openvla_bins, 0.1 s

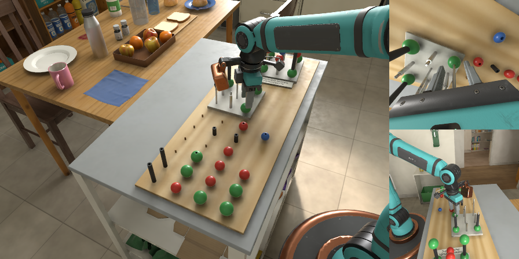R 171 -100 966, 4 71 70, 11 69 -71, 46. Camera 689, -7 -72 -69

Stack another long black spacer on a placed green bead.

127 124 124 128 128 128 107
